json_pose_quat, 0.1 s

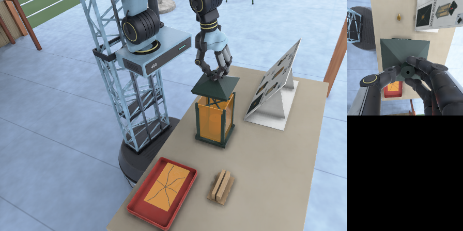R 500 -29 353, 10 2 -99, 97 24 11, 30, tips 0 -22 176, 30 11 175, 0 31 180, -30 10 175. Camera 993 -726 927, -54 49 -68, 74 67 -10
{"arm": {"position": [0.500, -0.029, 0.353], "rotation": [0.034, 0.615, 0.786, 0.042], "gripper": 0.030, "thumb": [0.000, -0.022, 0.176], "index": [0.030, 0.011, 0.175], "middle": [0.000, 0.031, 0.180], "ring": [-0.030, 0.010, 0.175]}}

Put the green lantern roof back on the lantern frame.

{"arm": {"position": [0.500, -0.029, 0.343], "rotation": [0.032, 0.615, 0.787, 0.041], "gripper": 0.015, "thumb": [0.000, -0.007, 0.170], "middle": [0.000, 0.006, 0.172]}}
